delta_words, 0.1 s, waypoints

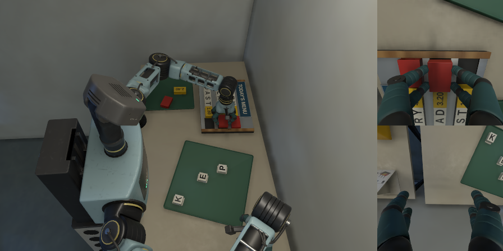R 183 860 245, 0 100 0, -8 0 100, 112, tips 19 -66 131, 19 66 131, -19 66 131, -19 -66 131. L 166 1113 876, 0 100 0, -100 0 -2, 38, tips 19 27 130, 19 -28 131, -19 -28 131, -19 27 131. Base. Camera 1162, 0 80 60, 100 0 0

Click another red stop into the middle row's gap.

R right 0t500500500i500500500m500500500r500500500 L down 12 ccw 1 close 14t500489497i500518495m500518495r500482495 B500500500
